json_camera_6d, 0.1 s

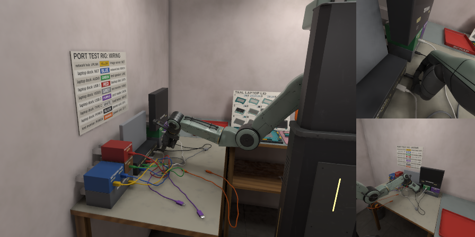R -85 181 1305, -37 89 26, 22 -19 96, 0, tips 21 46 129, 25 64 132, 9 54 76, -13 52 67. Base. Camera 545, 1 -96 -27
{"arm": {"position": [-0.085, 0.181, 1.305], "rotation": [-0.899, -0.418, 0.129, 0.225, -0.189, 0.956], "gripper": 0.000, "thumb": [0.021, 0.046, 0.129], "index": [0.025, 0.064, 0.132], "middle": [0.009, 0.054, 0.076], "ring": [-0.013, 0.052, 0.067]}, "base": [0.000, 0.000, 0.000]}

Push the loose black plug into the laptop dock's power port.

{"arm": {"position": [-0.086, 0.181, 1.305], "rotation": [-0.895, -0.429, 0.126, 0.225, -0.190, 0.956], "gripper": 0.000, "thumb": [0.023, 0.057, 0.124], "index": [0.027, 0.054, 0.125], "middle": [0.009, 0.054, 0.076], "ring": [-0.013, 0.052, 0.067]}, "base": [0.000, 0.000, 0.000]}
